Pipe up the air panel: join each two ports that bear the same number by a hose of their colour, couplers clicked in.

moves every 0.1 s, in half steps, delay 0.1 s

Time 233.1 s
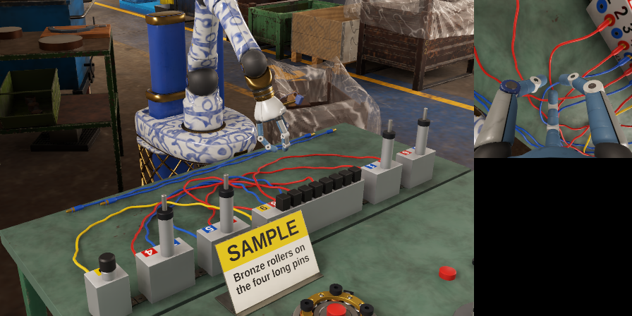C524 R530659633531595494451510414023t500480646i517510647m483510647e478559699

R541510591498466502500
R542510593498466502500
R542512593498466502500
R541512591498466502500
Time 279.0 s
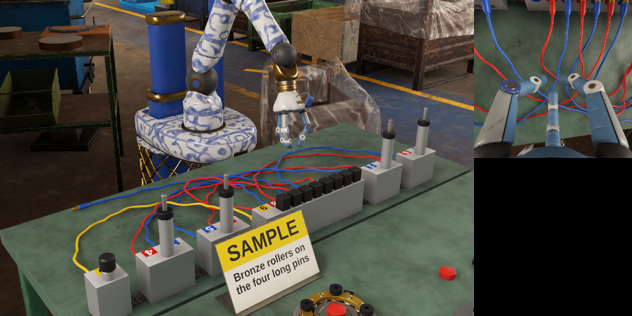C524 R534658631508594468401506491023t500480647i517510647m483510647e495559713

R396508480503522504500
R396510479503524504500
R396510479502524502500
R398508478502522502500
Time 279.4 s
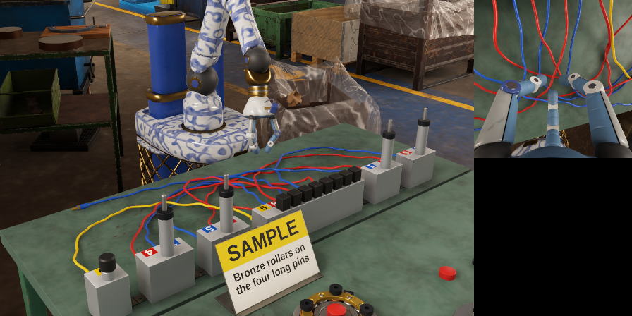C524 R514660627503595468400505506023t500480647i517510647m483510647e489557712

R398508478500522502500
R398510478500522502500
R394510481502524502500
R396510479502524502500
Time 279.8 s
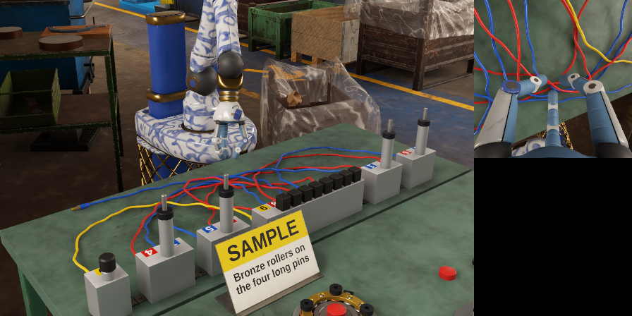C524 R488662622496595470403504525023t500480647i517510647m483510647e485557709

R396510479503522504500
R396510479503522504500
R396510480502522502500
R398508478500522500500
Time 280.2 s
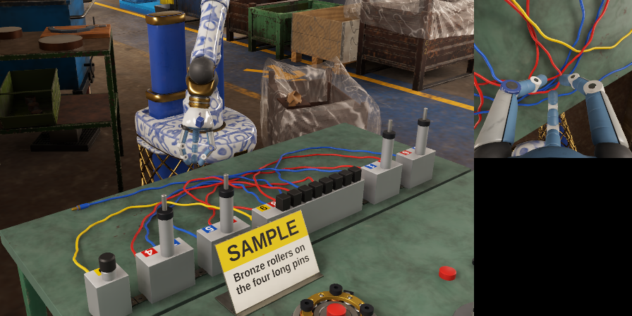C524 R468664618491596473408503540023t500480647i517510647m483510647e484559702

R398508478500524502500
R396510479502524502500
R396510479502522502500
R396508480500522502500
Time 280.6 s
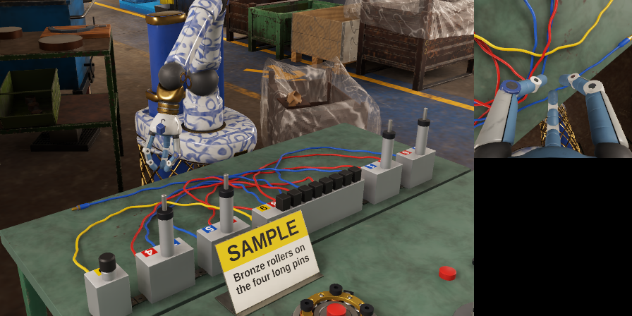C524 R442667613486596477418502557023t500480647i517510647m483510647e481562691

R396510480500522502500
R396510479502522500500
R398514478502522500500
R400522480500522502500
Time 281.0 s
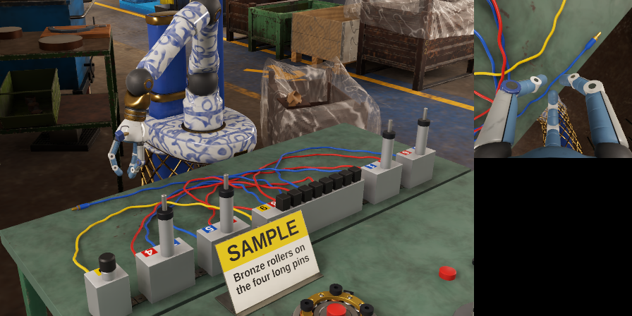C524 R418669608482597481429501570023t500480647i517510647m483510647e474569679

R411530482500520502500
R432534488500514500500
R456530492498508500500
R481516497
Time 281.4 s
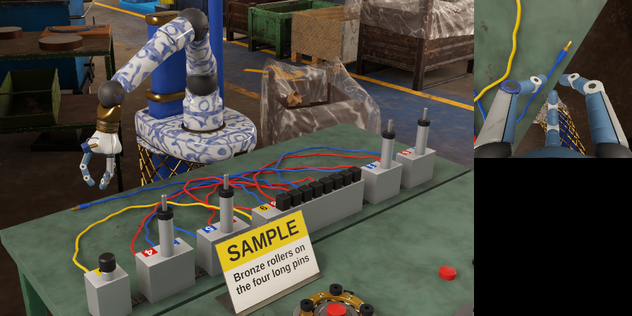C524 R401676605480597485439500579023t500480647i517510647m483510647e465579667

hold
hold
R500498500
R497504496500502500500
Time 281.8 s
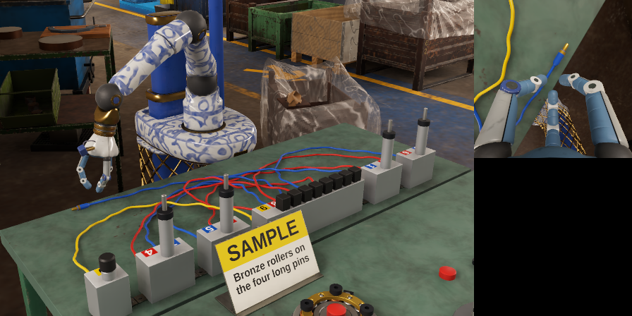C524 R399677605480597484439500579023t500480647i517510647m483510647e464580666

R491516491500504500500
R486528486500506500500
R488538486500508500500
R492542489500506500500
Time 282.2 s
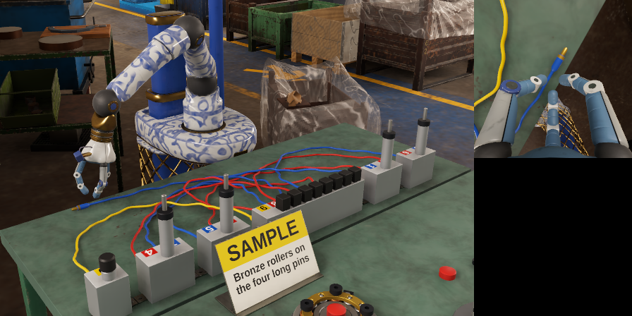C524 R397681602479597485442500582023t500480647i517510647m483510647e463583663

R495534495500504500500
R498522500
R500510500
hold
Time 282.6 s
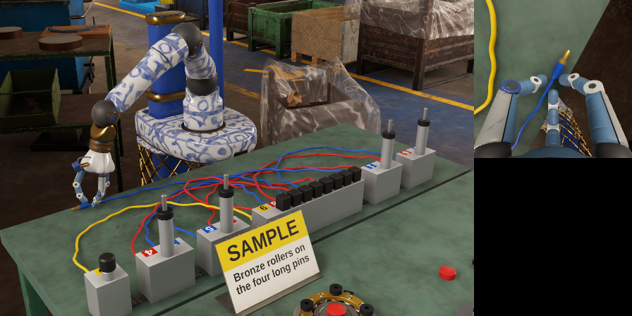C524 R396687602479597486444500583021t500480647i517510647m486508645e461588660

Rm496502503
Rm495502503
R500506500t500504500i496497500m499500503
R500508500t500505500i495497500m500500502
Rt500505500m500499502
R500510500t500505500i495497500m500499502
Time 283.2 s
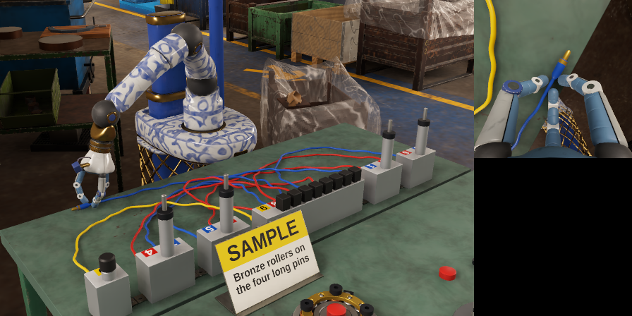C524 R396687602479597486444500583015t500484646i515508647m488507645e461588660

R500510500t500504500i495497500m500499502
Rt500504500i495497500m501499502
Rt500505500i495496499m501498501
Rt500506499i494496499m502498501
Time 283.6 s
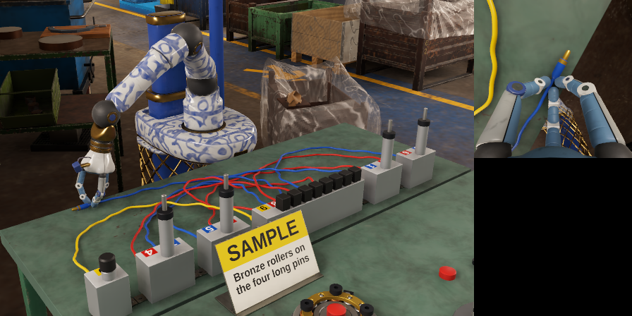C524 R397687601479597485444501583008t500487647i509506647m491507645e461588660

Rt500506499i494496499m502497501
Rt500502499i494496499m503497501
Rt500503498i496497498m499499500
Rt500518490i479487485m517489488
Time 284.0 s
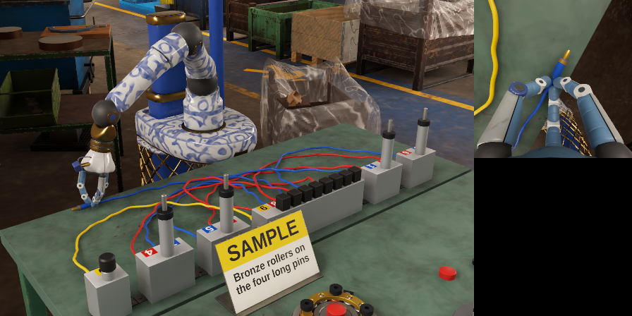C524 R397687601479597485444501583004t500487648i507505649m492506647e461588660

R498508500t500534477i463478462m533480467
R498498502t500545461i455473435m542474443
R500482502i454473434m537475447
R504460499t500543463i455474437m537476450
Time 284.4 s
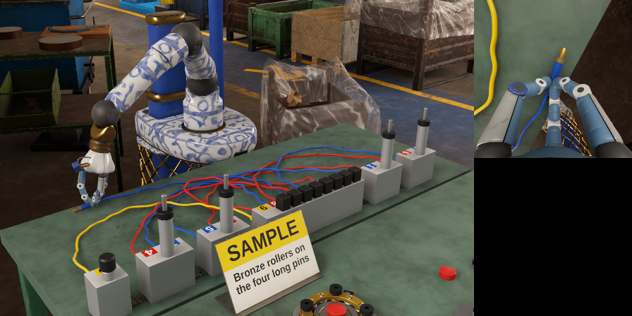C524 R396687601479597485444501583000t500488647i506504648m498504643e461588660

R510450501t500539469i457475447m534477459
R514452500t500535475i461477457m530480468
R514464500t500530480i465480466m525482476
R508482501t500525485i471483475m519486483
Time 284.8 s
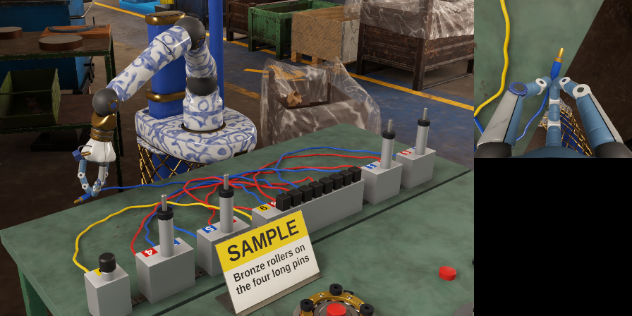C524 R398678601479597485444500583000t500488647i506504648m498504643e464583663

hold
hold
hold
R532488510498492500500
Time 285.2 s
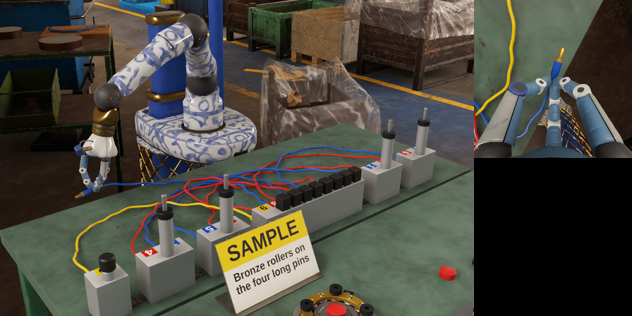C524 R399675601479597486444500583000t500488647i506504648m498505643e465582664

R563476519498482500500
R585466528498476500500
R593464529498474498500t500527483i468481471m522484480
R597466531498472498500t500531479i464479465m526482475
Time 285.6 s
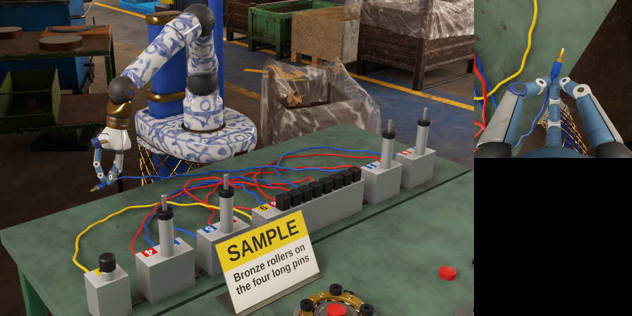C524 R411671605480596482435501576000t500488647i506504648m498505643e471574672

R599468530500472498500t500535474i461477457m530479468
R601472530500472498500t500538470i458475450m533478462
R601476530498472498500t500541466i456474442m535476455
R604480532497472496500t500544461i454473434m537475448
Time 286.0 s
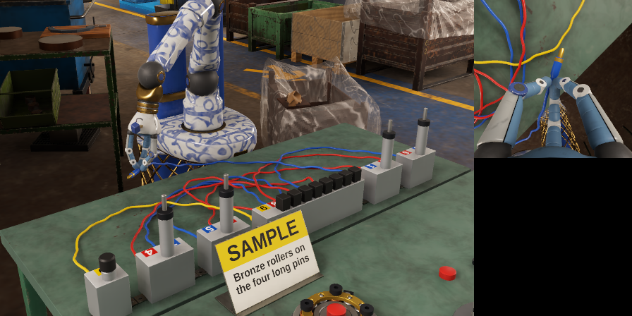C524 R433664612486596476420503560000t500488647i506504648m498504643e477564688

R604484532499472496500
R603488530500472498500
R603492530499474496500
R606496531499474496500t500540467i456475444m535477457
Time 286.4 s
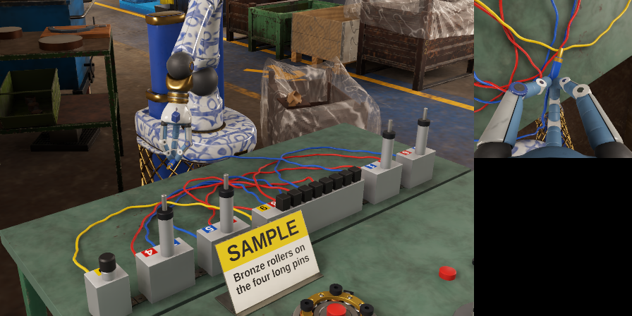C524 R456660618492596472409505542000t500489647i506504648m498504643e478557703

R605498529499472496500t500538470i458476450m533478462
R605500529497472496500t500534475i461477458m529480469
R603500530497472496500t500538471i458475450m533478462
R604500532499472496500t500534476i462477459m529480470
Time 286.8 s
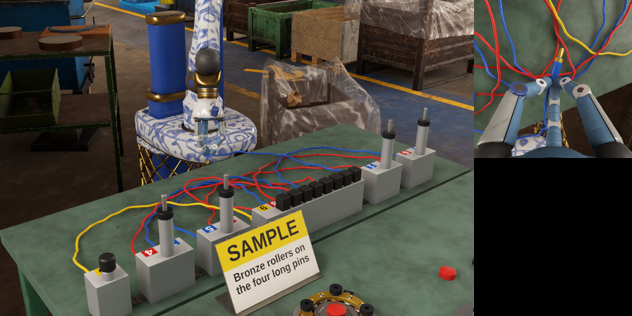C524 R477660624499595470403507525000t500489647i506504648m498505643e476555712

R603498530499472496500t500531479i465479465m526482475
R603500530499472496500t500527484i469481472m522484481
R605500527499472496500t500531479i465479465m526482475
R606502521499472496500t500535474i461477457m530479468
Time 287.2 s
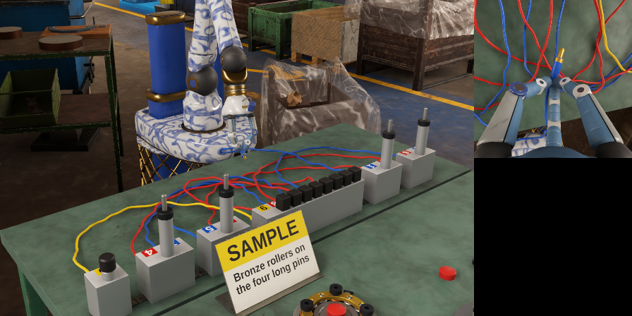C524 R503660632509595469400509501000t500488647i506504648m498505643e477554715

R605506515499472496500t500538470i458475450m533477462
R605512501499472494500t500541466i456474442m535476455
R603518485499472494500t500543461i455473434m537475448
R594524464499472496500
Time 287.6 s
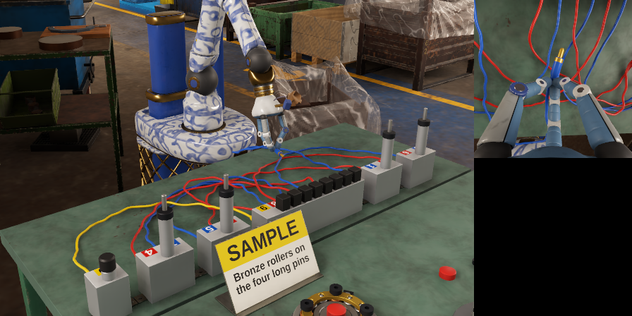C524 R527662635517594471403512479000t500489647i506504648m498505643e485556712

R585532445499472496500
R576542435499474496500
R565548432499478496500
R548546443499488496500i455473435
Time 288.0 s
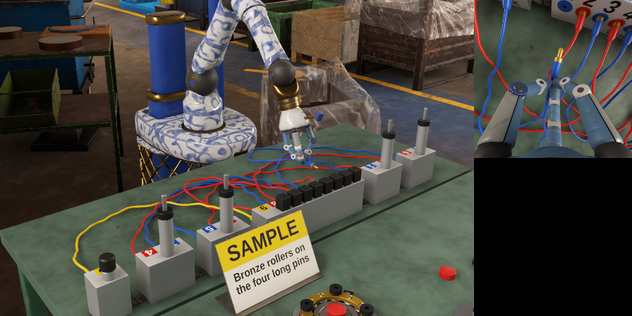C524 R547669625524594476409513460000t500489647i506504648m498505643e499565699

R531540459499496496500
R513522478
hold
R498500498t500540467i457474444m535476457
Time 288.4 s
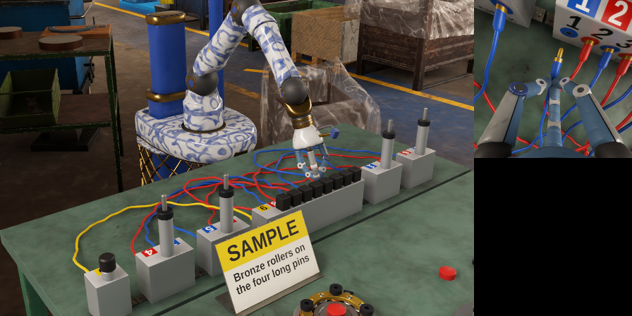C524 R555677616527594478412515454000t500489647i506504648m498505643e505573689

Rt500536473i460476454m531479465
Rt500531478i464479463m527481473
Rt500526483i469482472m521484481
R498498498t500525485i471483475m519485483
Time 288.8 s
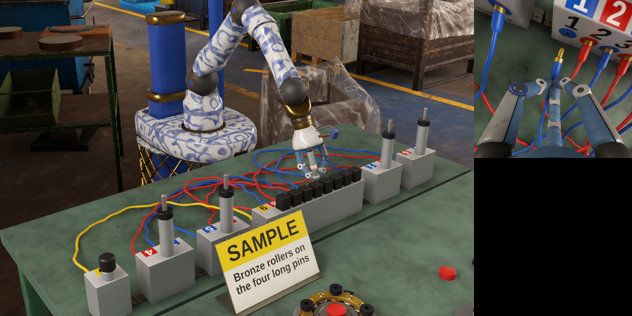C524 R554677616528593478412515454000t500489647i506504648m498505643e505573689

hold
hold
hold
R507500493
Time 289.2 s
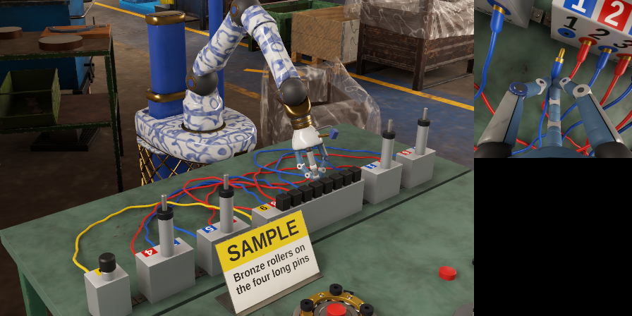C524 R554677616528593478412515454000t500489647i506504648m498505643e505573689

R514502488502500502500
R516502486
R512500486
R508498487
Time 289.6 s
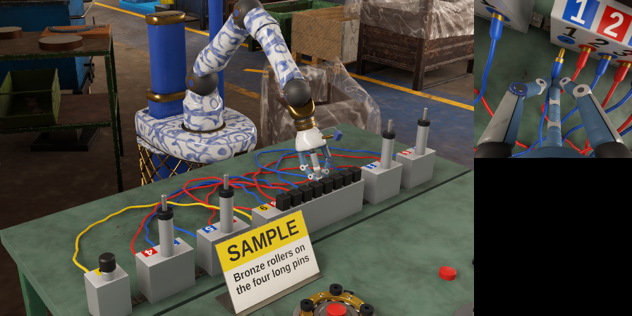C524 R557677614527594479412515455000t500489647i506504648m498505643e507575688

R508500489
R508500489
R508500489
R507500489
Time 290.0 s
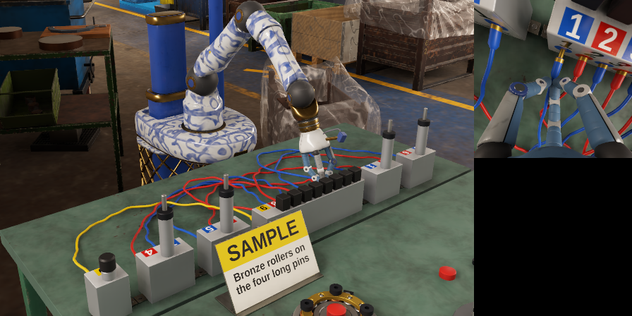C524 R559677611527594479412515455000t500489647i506504648m498505643e509577686

R508500489t500529481i467480468m524482478
Rt500533477i463477461m528480471
Rt500536473i460476454m531478465
Rt500539468i457474446m534476458
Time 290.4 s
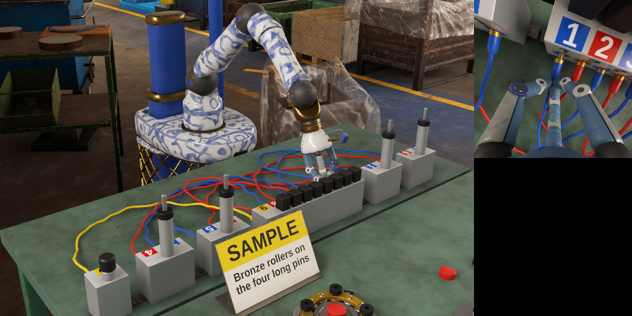C524 R560677610527594479412515455000t500489647i506504648m498505643e509578685

Rt500542463i455473438m537475451
Rt500543461i455473434m538475448
R507498491
R510498486i455473435
R514500482
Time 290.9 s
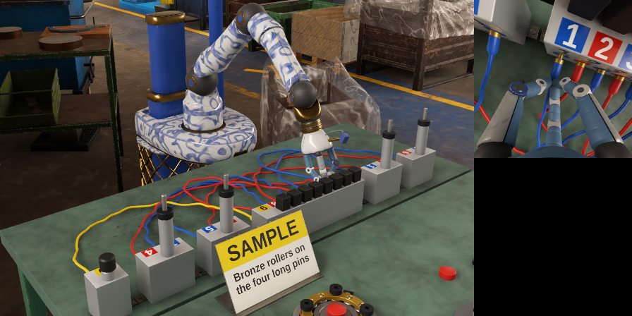C524 R560677609527594479412515455000t500489647i506504648m498505643e510579685

R517504477
R515502478
R513496480
R512498484
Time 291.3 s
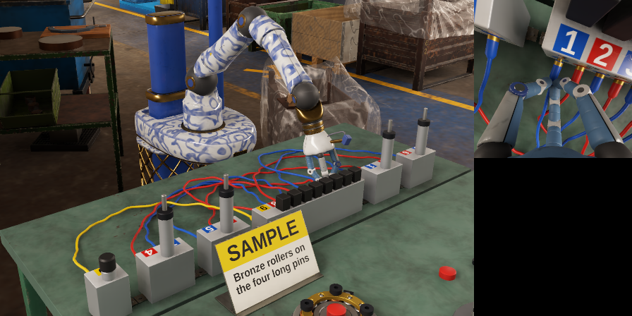C524 R561677608526594479412515454000t500489647i506504648m498505643e511580683

R510498488
R505498493
R500500502
R497500505
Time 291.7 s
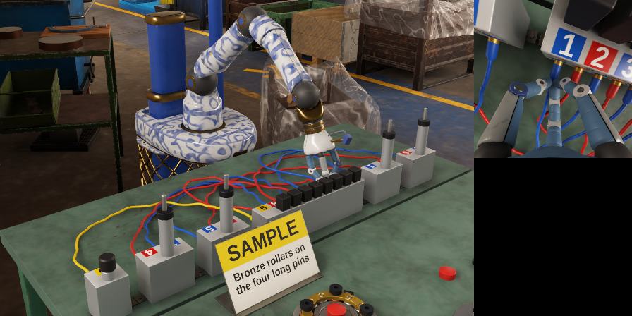C524 R561677608526594480412515455000t500489647i506504648m498505643e511580684

R495498505
R497498505
Rt500542464i455474439m536475452
hold
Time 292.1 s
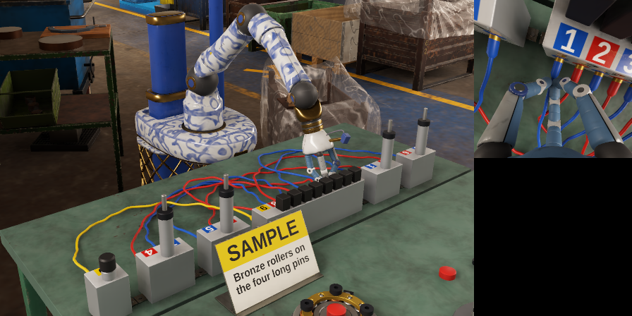C524 R560677609527594478412515455000t500489647i506504648m498505643e510579685

Rt500543461i455473435m537475448
Rt500542462i455473436m537475450
Rt500530476i465479459m527481469
Rt500500494i491494487m498497495
Rt500476500i524513499m472513504
Rt500472501i529517500m466516505
Rt500474502i529518502m464518505
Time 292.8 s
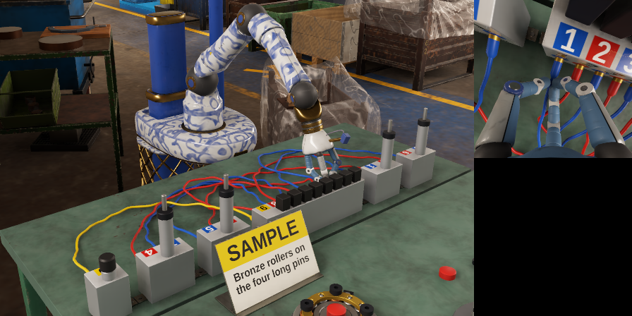C524 R560677609527594478412515455001t500486645i507503645m497504640e510579685

Rt500490500i514508500m474513500
Rt500499500i504503500m482509499
Ri501502501
Ri501502501m495503500
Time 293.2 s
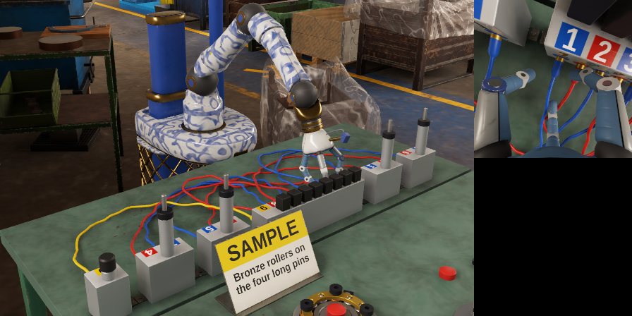C524 R560677609527594478412515454066t500460646i533518646m461522646e510578685

R498496500m499501501
R496476503m502500501
R491452509i501502501m504499501
R481432523500504498500i500500501m506498501
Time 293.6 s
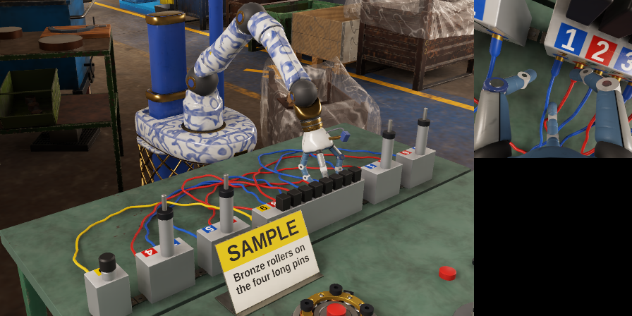C524 R560676609527594478412515455069t500461647i534519647m456524646e509577686

R473424536497510496500i499499500m507497501
R465428549497514496500m507496500
R458436557497516494500
R458434557497518494500
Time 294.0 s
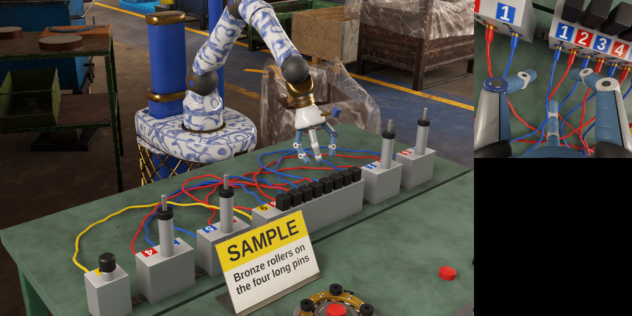C524 R555661615528593476410516459065t500461647i534520647m462522647e501567697

R459428552497518494500
R464424548495518495500
R468426543495518497500
R475438536497516496500
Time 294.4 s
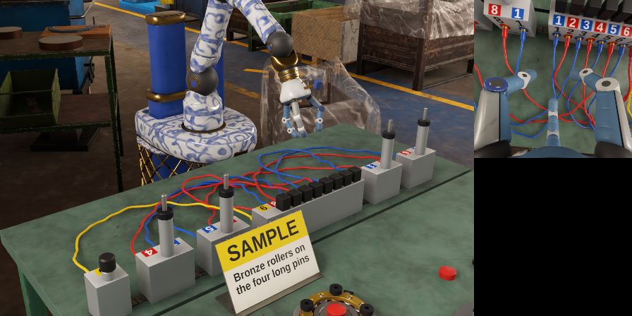C524 R545644628529590468406520472061t500461647i533519647m466520647e487557712

R481454525500512498500
R492474511500506500500
R498492502
hold
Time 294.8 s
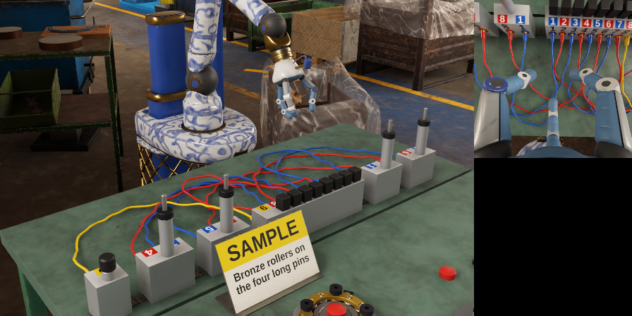C524 R541633634528589464404522480061t500461647i533519647m466520647e477554719

hold
hold
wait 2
R502500502
hold
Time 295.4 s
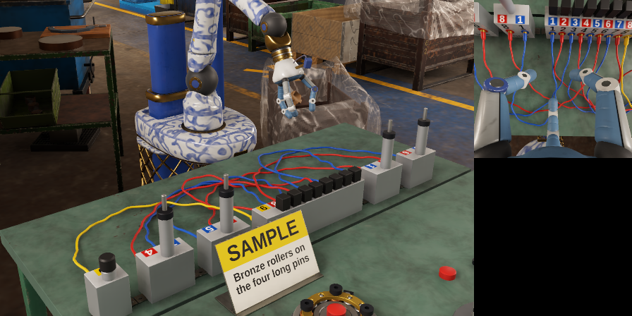C524 R541633634527589464404521480061t500461647i533519647m466520647e477554719

hold
hold
hold
hold
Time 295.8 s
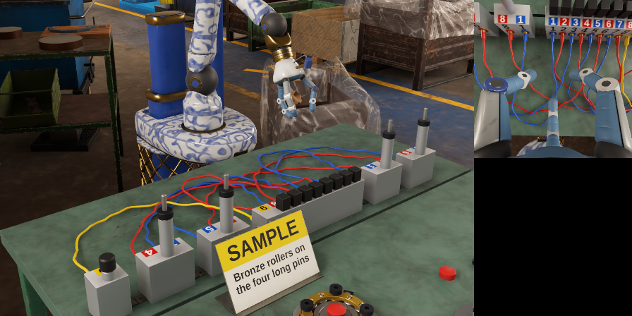C524 R541634634527589464404521480061t500461647i533519647m466520647e478554719

hold
hold
hold
hold
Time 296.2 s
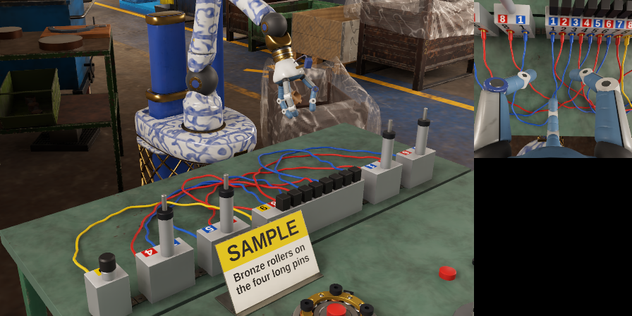C524 R541634634527589464404521480061t500461647i533519647m466520647e478554719

done
